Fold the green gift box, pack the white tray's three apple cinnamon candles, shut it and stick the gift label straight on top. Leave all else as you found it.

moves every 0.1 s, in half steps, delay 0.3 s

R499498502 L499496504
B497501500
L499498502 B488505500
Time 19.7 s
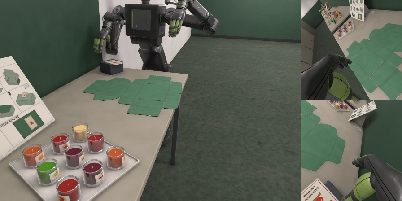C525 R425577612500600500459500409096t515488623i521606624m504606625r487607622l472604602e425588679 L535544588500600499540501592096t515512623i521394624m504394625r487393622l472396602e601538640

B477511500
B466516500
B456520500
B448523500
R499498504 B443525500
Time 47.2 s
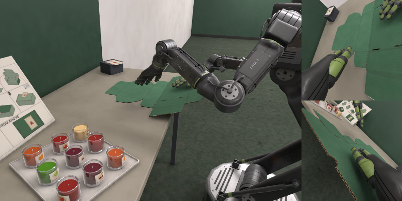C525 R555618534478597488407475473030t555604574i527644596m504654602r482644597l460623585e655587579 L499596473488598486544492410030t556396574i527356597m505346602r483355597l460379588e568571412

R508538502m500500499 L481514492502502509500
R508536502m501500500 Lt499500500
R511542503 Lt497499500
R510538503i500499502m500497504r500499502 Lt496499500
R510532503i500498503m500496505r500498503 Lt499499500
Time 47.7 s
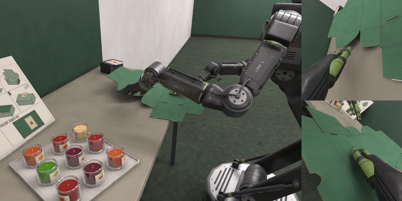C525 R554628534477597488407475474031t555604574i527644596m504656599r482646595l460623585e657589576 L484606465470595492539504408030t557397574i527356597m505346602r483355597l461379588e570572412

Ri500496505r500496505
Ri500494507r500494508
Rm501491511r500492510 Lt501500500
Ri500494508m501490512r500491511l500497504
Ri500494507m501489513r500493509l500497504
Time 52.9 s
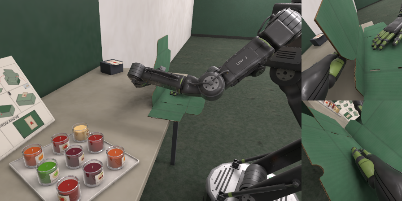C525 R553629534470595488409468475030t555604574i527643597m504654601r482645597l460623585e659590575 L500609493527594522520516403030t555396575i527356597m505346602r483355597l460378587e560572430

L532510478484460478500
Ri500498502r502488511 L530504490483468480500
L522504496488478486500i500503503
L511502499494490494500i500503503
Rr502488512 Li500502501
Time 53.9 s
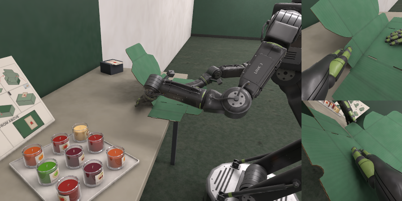C525 R553629534470595488409468475030t555604574i527643597m504654601r482645597l460623585e659590575 L508615480536590526563498422030t556396575i527357597m505346602r483355597l460378587e572576416

Ri500499501 L521494487498508501500i500500501
Rr502489511 L535490475495514503500
L545480468492520506500i500501501
L547472470489524509500i500501501
L543470488486526512500
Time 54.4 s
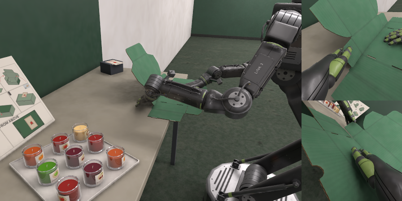C525 R553629534470595488409468475030t555604574i527643597m504654601r482645597l460623585e659590575 L510614478536590524560497420031t556396575i527355595m505346602r483355597l460378587e573575412

L540472506485524516500
L537474517482524518500
L534478525482522518500i502501501
Rm503480518 L528482540482520519500l500499498
L523488555481514521500i503501500
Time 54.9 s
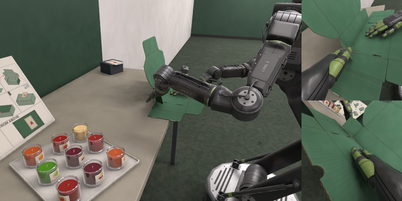C525 R553629534470595488409468475030t555604574i527643597m504654601r482645597l460623585e659590575 L521608474528596506543493410030t556396575i525356596m505346602r483355597l460378586e575570404

Ri500499501 L523496568482500519500i503500500l500498497
L524502574487486517500i501499499l500498497
Rm502479518 L519508568492480512500i499499500m501500500
L510510555498478506500
L505514545501478502500l499498497
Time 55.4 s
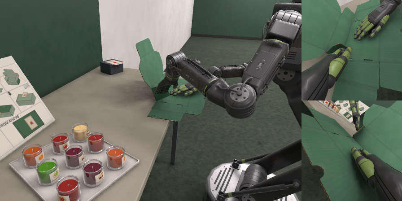C525 R553629534470595488409468475030t555604574i527643597m504654601r482645597l460623585e659590575 L528605486511598486537483409030t556396575i528357597m504347602r483355597l461379587e570572412

L503514539501480502500
L501508523502488501500i500500499
Rm502479518 L499498502500500500500
L499486470498516499500i500500499m500499499
L498474451496530501500
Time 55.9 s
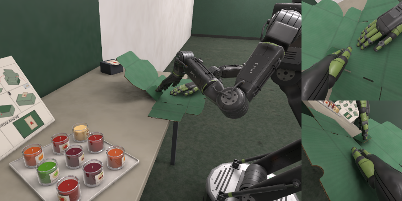C525 R553629534470595488409468475030t555604574i527643597m505654602r483645598l460623585e659590575 L530608499509599487555484418030t556396575i527356597m504347602r483355597l460379588e571578421

Rr501489511 L493466462491540503500i500500501
Ri499499501 L486458485483546507500
L483454509479548513500
L481450521479546514500
Ri499499502 L481450528479546514500i500500499
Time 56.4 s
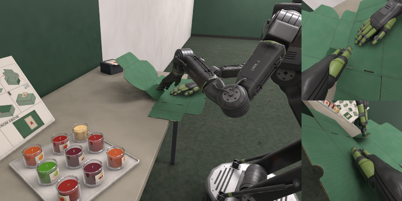C525 R553629534470595488409468475030t555604574i527643597m504654602r482645598l460623585e659590575 L529603491503598480535481408030t556396575i527356596m504346601r483355597l460379588e566571416

L480448532479546514500
Ri500500501 L481448534479546514500i500500499
L483448535479544513500
Ri500501500 L486456533482538511500
L490466526487528509500
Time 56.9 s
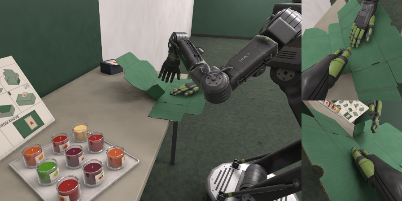C525 R553629534470594488409467475030t555604574i526643598m505654602r483645598l460623585e660590575 L523589497478591465497464407030t556396575i527357596m504346601r483355597l460379588e553563429

Ri500499501r500489510 L495482515494514506500e487482517
Ri500500499
Ri500499500m501478518 L500498500500500500500
Ri500501499
Rm501479518 Li500500501l500499498
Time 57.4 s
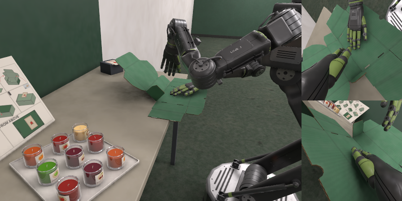C525 R553629534470594488409467475030t555604574i527643598m505653602r483644598l460623585e659590575 L519580503461584462478452415030t556396575i527357596m504346601r483355597l460379587e547557437

L502500501t512509505i499505507m500504504r500501501
Ri500501498 Lt523535522i497514515m500515513r501507507l501499499
Ri501502498 Lt512565539i495529523m500528518r503519516l503503504
Ri500500499 Lt475586544i495530519m499534517r504526518l507509509
Rr501490510 Lt445580528i497520511m499529510r504527515l509511510
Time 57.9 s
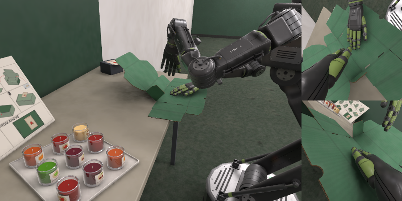C525 R553629534470594488409467475030t555604574i526644597m504653602r482644598l460623585e659590575 L519580503461584462478452415033t563401578i526359600m504349604r483356598l461380588e547557437

Ri500499500 Lt452552510i499511505m500519505r502518508
Lt470526498r501511504l504505504
Rr501490510 Ll502505504
Lt493504498r500502501
L498504501
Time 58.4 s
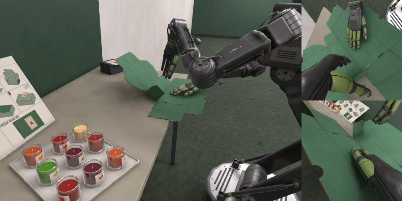C525 R553629534470594488409467475030t555604574i527643596m504654602r482645598l460623585e660590575 L520580503461584462478452415096t525506625i521392623m504392625r487390620l470391599e547557437

L489526503t498501500
L482550505
L480560504
L479558506
L484550506
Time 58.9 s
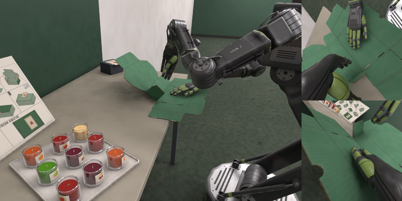C525 R553629534470594488409467475030t555604574i527643596m504654602r482645598l460623585e660590575 L518582503462584462478452415096t516512623i521394624m504393625r488393621l472395602e547558437

L488540505
L489534503
L491530502
L496518501
Rr500491510
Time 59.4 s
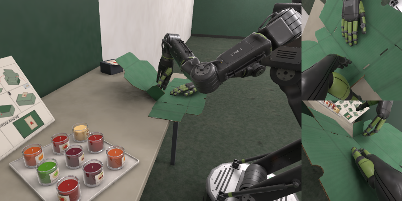C525 R553629534470594488409467475030t555604574i527643596m504654602r483645598l460623585e660590575 L513598505462584462478452415096t515512623i521394624m504393625r488393621l472395602e550563437

Rm501478519 L499500502
hold
Rr500491509 Lt501492502i500499500
Rr500490510 L500498500t502485503i501505502
Rr500491509 Lt504472503i501516504
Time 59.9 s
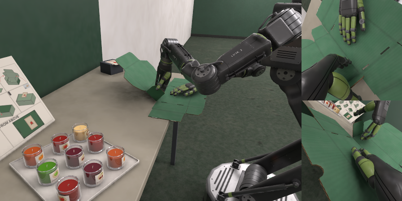C525 R553629534470594488409467475030t555604574i527643596m504654601r482645598l460623585e660590575 L512601505462584462478452415096t515512623i521394624m504393625r488393621l472395602e551563437

Lt504464501i503516504
Lt503465498i502516503
Rr500492508 Lt503470495i501516501
Rm501477519 Lt502481496i499516500
Rr500491508 Li499516499
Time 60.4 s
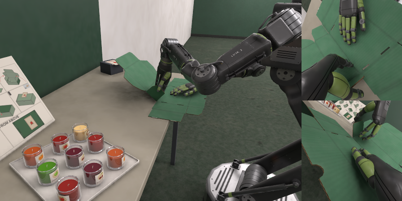C525 R553629534469594488409467475030t555604574i527643596m504654602r482645598l460623585e660590575 L512601505461584462478452415060t520478627i523412629m504393625r488393621l472395602e551563437

Li498516498
Rr500491509 Li498516497
Rr500490509 Lt500499499i498515496
Lt499497498i499516496
Lt497496498i499516495
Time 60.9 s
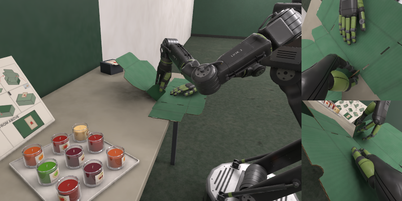C525 R553629534470594488409467475030t555604574i527643596m504653602r482644597l460623585e660590575 L512601505462584462478452415026t522455623i522436628m504393625r488393621l472395602e551563437

Rr500489510 Lt496494497i499515495
Lt496490496
L501496498500500500500t496486494
Lt496482493
Rr500490510 L501496498
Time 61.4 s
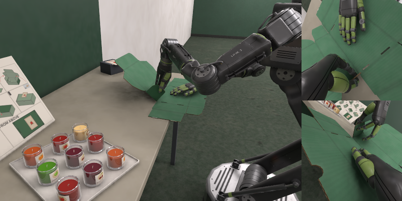C525 R553629534469594488409467475030t555604574i527643596m504653602r482644598l460623585e660590575 L512601505462584462478452415027t520460624i521443627m504393625r488393621l472395602e551563437

Rm501478518
Rr500490511 Lt496493498
Rr500490510 Lt496489495
Rr500492509 L505500497t495488495
L511502497t495488494
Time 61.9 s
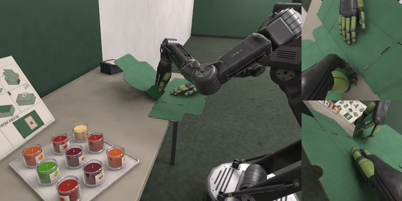C525 R553629534469594488409467475030t555604574i527643596m504653602r482644598l460623585e660590575 L512601505462585463478453415026t518458623i521441627m504393625r488393621l472395602e551563437

L519506493t494487494
Rm501478518r500492508 L526512491t494486493
Rr500492509 L528516492
L528520492
Rr500492508 L523524492
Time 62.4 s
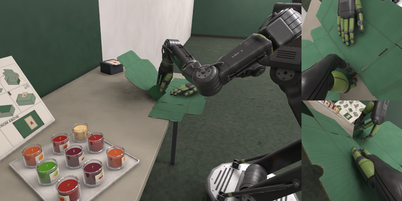C525 R553629534469594488409467475030t555604574i527643596m505653602r482645598l460623585e660590575 L515602504461584463478453415026t515458623i521441627m504393625r488393621l472395602e552564435

Rr500491509 L519526493
R511516499m501478519r500492508 L514534496
R509492492502502480500r500492507 L507550496
R514472488m501479518r500492507 L501548496t499490497
R527460487503502484500r501494505 L497540491t501483494
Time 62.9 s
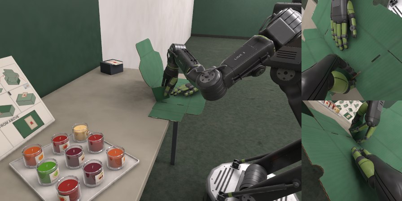C525 R554629534470595488409468475029t555604574i527643596m504653602r482644598l460623585e659590575 L521608502461585464478453414026t514459623i521441627m504393625r488393621l472395602e555567432

R556460494507496485500m501485511r500503497
R593468503508490486500m501493505r500507493 L494534486t500483493
R617474506508486486500m500510493r500507493
R628478505508486486500m500517487r500504496
R626486497508486486500m499516486
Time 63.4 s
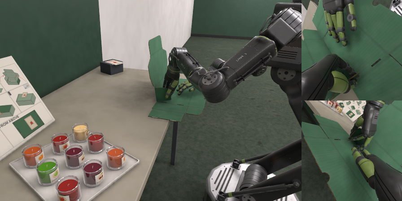C525 R567619532480598491406478473019t555604574i527643596m505631621r482640602l460623585e665589579 L522610504460586468478457413022t516459623i521443627m502402624r487393621l472395602e556568431

R620496484508486486500r500501499e568478529
R603512471506488487500m500506493
R581530460503490489500
R546552453m500503497
R509572450498498499500
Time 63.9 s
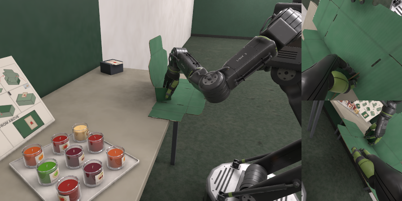C525 R600617529491600497409490460028t555604574i527643596m504651605r482645597l460623585e685584587 L522610504460586468478457412022t516459623i521443627m502402624r487393621l472395602e556568430

R472564448
R445538446499498502500
R432508448
R434490455
R451466468
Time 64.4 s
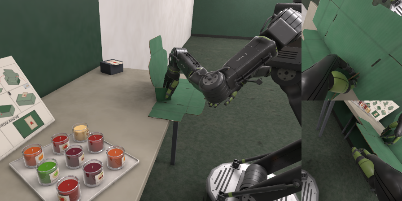C525 R601631516492600496410492458030t555604574i527643596m504654602r482645597l460623585e685590575 L522610504460586468478457412022t516459623i521443627m502402624r487393621l472395602e556568430

R471440485
R475424499
R469420507r499501499
R454428513502500501500l501502498
R438436517503500497500
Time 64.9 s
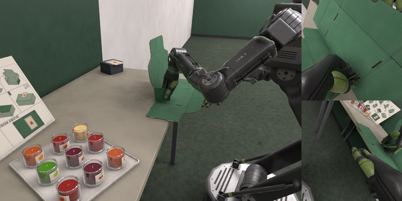C525 R590622509493600496410492458030t555604574i527643596m504654602r483644598l460621588e672594568 L521610504460586468478457412020t515459623i521443627m502405624r487393621l472395602e556568430

R430450516504504493500l500503496
R425464513505510491500l499503496
R430482510505514489500r499503496l498503496
R441494507505516489500r498504495l499503497
R461500505504512493500r496505495l499501499
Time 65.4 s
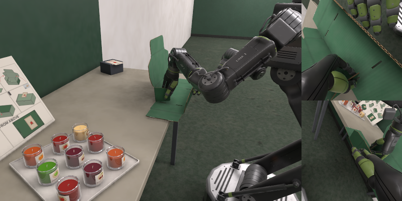C525 R576608513499600499408499461030t555604574i527643596m504654602r484640602l461622586e652591566 L521610504460586468478457412021t515459623i521443627m502404624r487393621l472395602e556568430

R480500504503506497500r495505495l500499501
R507500504499498504500
R532498504497490511500r495506493
R554506500494486513500
R568516496494486513500r496504495
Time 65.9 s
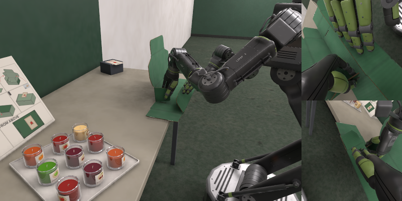C525 R569607513504600501406504467030t555604574i527643596m504654602r484643599l460623585e644590563 L521610504460586468478457412021t515459623i521443627m502404624r487393621l472395602e556568430

R577532494495490509500r497502496
R576542496496496507500r498501498
R568532529496496501500r501500501e585488551
R557510580495492494500r503499501
R548496617494488492500
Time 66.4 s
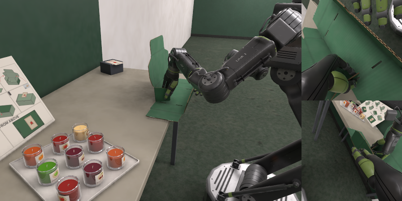C525 R587613512493600497410492457030t555604574i527643596m504654602r479648594l460623585e666593569 L521610504460586468478457412021t515459623i521443627m502404624r487393621l472395602e556568430

R545492628495486490500r502497503
R540494629497488491500
R537500626495488490500
R525514623495488488500
R512528619495486488500
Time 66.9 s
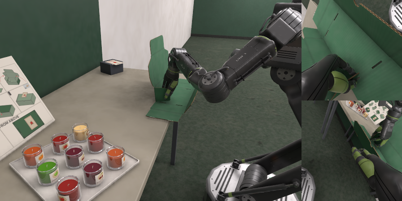C525 R602613540499600493414495448030t555604574i527643596m504654602r483645597l460623585e685576597 L521610504460586467478457413020t515459623i521443627m502405624r487393621l472395602e556568430

R503532599495488490500
R500528577494490492500
R499518546498494493500
hold
R498500499
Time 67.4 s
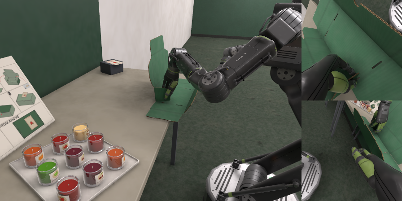C525 R606620568508599489421499439030t555604574i527643596m504654602r483645597l460623585e691560608 L521610504460586467478457413020t515459623i521443627m502405624r487393621l472395602e556568430

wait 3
R496500499
R494502498
R492502498
hold
hold
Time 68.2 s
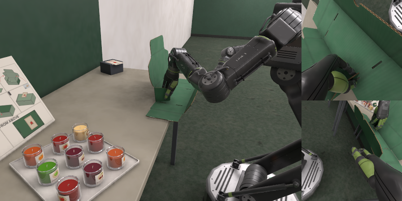C525 R606621570510599489421501439030t555604574i527643596m504654602r483645597l460623585e690560608 L521610504460586467478457413020t515459623i521443627m502405624r487393621l472395602e556568430

R481490492499502498500 L501530484494500494500
R462478488497504497500 L499532481501500490500
R443466502494502492500 L499534481505498489500
R435460516490500486500 L499532481505498491500
R432456517486500479500r500499501 L498530485500500494500
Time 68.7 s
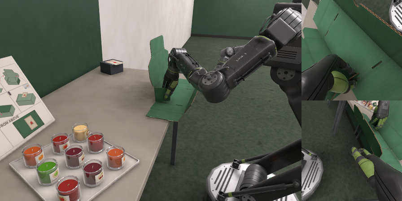C525 R604620569510599488421501439030t555604574i527643596m504654602r483645597l460623585e687562608 L521610504461587470478459411020t515459623i521443627m502405624r487393621l472395602e557568428

R434456509483498474500r499499501
R441458495482498471500r499501499 L500528492
R448462484484500470500
R459468475485502468500m499503497
R466472467485504466500m500503497
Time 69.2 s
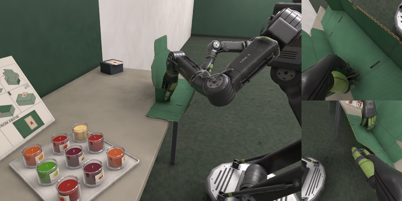C525 R588609571527593476422507438028t555604574i527643596m505651605r483644598l460623585e664563607 L520611502464591479477469408020t515458623i521443627m501403624r487393621l472395602e559568424

R473476458487506467500i501502499
R479482452489506467500m500500499
R488492444490504470500m500501498
R497498441491504474500i501501499m500500499
R510506447492504479500i501501498m500499501
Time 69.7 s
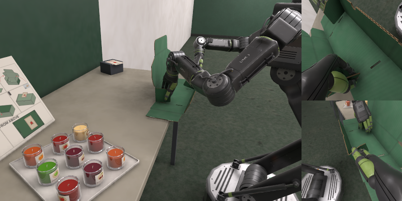C525 R580600563552577462424522439030t555604574i526643597m504654602r482645597l460623585e645562602 L520611502464591479477469408020t515458623i521443627m501403624r487393621l472395602e559568424

R515512457494502486500
R509508476i500499500
R501502496500500500500
R489494528504498507500
R484490554507496517500m501500501
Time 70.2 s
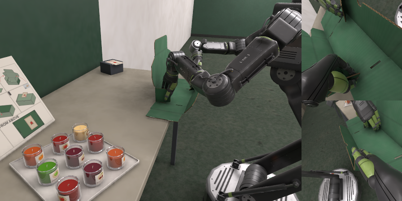C525 R582600549564562455427532439030t555604574i527644596m504653602r482645597l460623585e641566597 L520611502464591479477469408020t515458623i521443627m501403624r487393621l472395602e559568424

R493496571510496528500
R508508578512496535500
R520522577512502537500m500501499
R524532574511510539500m500502498
R512538571509522534500
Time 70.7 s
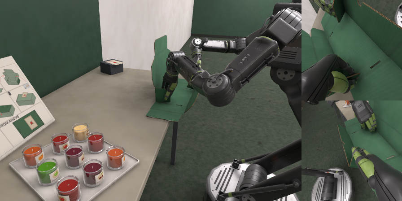C525 R580600561555574461424524439030t555604574i527643596m505654602r482645597l460623585e647563603 L520611502464591479477469408020t515458623i521443627m501403624r487393621l472395602e559568424

R492538569503532526500
R452526567498532514500
R416514564496526505500e446496492
R394504560496522501500
R391504550495522496500
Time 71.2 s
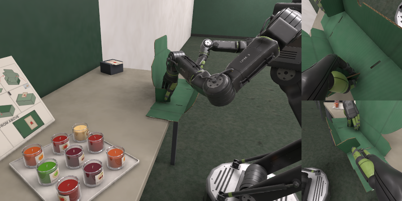C525 R581609581523589461411504455030t555604574i527643596m505654601r482645597l460623585e663565606 L521611502464591479477469408020t515458623i521443627m501403624r487393621l472395602e559568424

R393504509497516497500
R400504465501510498500
R421502445503504497500
R445502448 L501528490489500497500
R472502468
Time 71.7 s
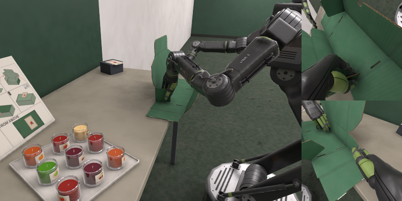C525 R554611590516587453404502472030t555604574i527643596m505654601r482645597l460623585e637562598 L520611502464591479477469408020t515458623i521443627m501403624r487393621l472395602e559568424

hold
R498498499
hold
R498500499
hold
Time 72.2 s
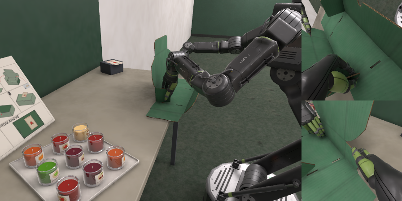C525 R545612582516587454404504473030t555604574i527643596m505654601r482645597l460623585e631561594 L520611502464591479477469408020t515458623i521443627m501403624r487393621l472395602e559568424

R513498498
R539492495
R562488496502494499500
R570488498505484497500e559502534
R562490489507478496500i500501500 L500528492
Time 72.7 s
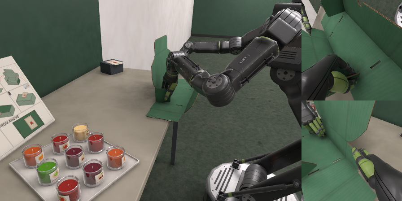C525 R547611581516587454404504473030t555604574i527643596m505654601r482645597l460623585e632562595 L520611502464591479477469408020t515458623i521443627m501403624r487393621l472395602e559568424

R550490473511476493500
R532486455514478490500i501499502
R516484442516482488500i501497503
R501484429519488491500i502497503
R485488420523498494500
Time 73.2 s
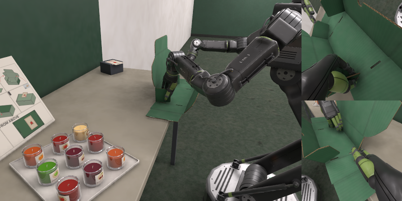C525 R564608577527590465410511458031t555604574i526645595m505654601r482645597l460623585e645562602 L521611502464591479477469408020t515458623i521443627m501403624r487393621l472395602e559568424

R471492422523506499500
R463496435524508505500i500501499m501500500
R464502447522510509500
R464504460518512510500m500501499
R473504473512510508500m500501498
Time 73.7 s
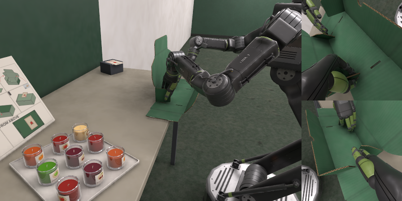C525 R560605558531594484411523461029t555604574i527643598m504653602r482645597l460623585e637561598 L520611502464591479477469408020t515458623i521443627m501403624r487393621l472395602e559568424

R485502487
R507500512494498498500m500501498r500500501
R534496540482488490500m500500499
R548498569474484490500m499500500r500501500
R547502592470486495500
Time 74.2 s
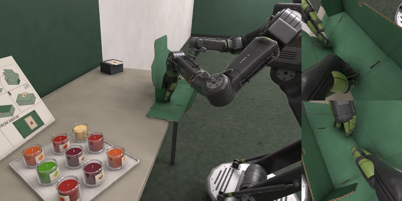C525 R555606553526596490408522469030t555604574i527643597m505654602r483645598l460623585e633562595 L520611502464591479477469408020t515458623i521443627m501402624r487393621l472395602e559568424

R545502593468498501500
R548498577470516503500e579502535
R552494556469530505500m501500500r500500499
R554490535469540505500
R550488521468546503500r500499500
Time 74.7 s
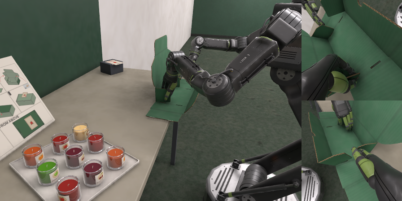C525 R568606573528590467409514460030t555604574i527643597m504654602r483644599l460623585e650562604 L520611502464591479477469408020t515458623i521443627m501403624r487393621l472395602e559568424

R545486516466548500500r500499500
R542484513464546502500r499504495
R538482512462546501500r499505494
R534480512462546501500
R529480515464546502500
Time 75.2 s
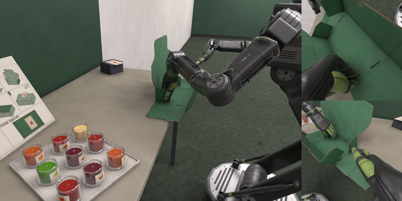C525 R580602578507578437400503493030t555604574i527643597m505654602r483640604l460623585e672564608 L520611502464591479477469408020t515458623i521443627m501403624r487393621l472395602e559568424

R523480513466542500500r500499500
R515482511473532500500r500503496
R508488507484520499500
R501494502
R496498499498502499500
